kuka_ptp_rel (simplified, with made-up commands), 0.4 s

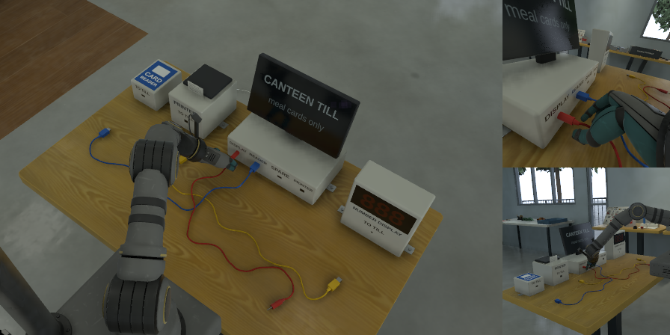R joints -32 64 6 72 115 -63 -2, 575 182 792, 57 0 -82, 0 -100 0, 9, tips 13 24 105, 13 55 105, 5 37 62. Torso joints 534. Base. Camera -124 -334 1913, 51 32 -80, 58 -82 4

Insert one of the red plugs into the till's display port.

PTP_REL {A1 0.37, A2 0.66, A3 0.11, A4 -1.70, A5 0.16, A6 -0.30, A7 -1.17}
GRIP(1.8)
SET_thumb({thumb_x 0.2, thumb_y 4.8, thumb_z 0.0})
SET_index({index_x 0.1, index_y -4.1, index_z 0.0})
SET_base({forward -0.3, left -0.1, turn_left 0.01})
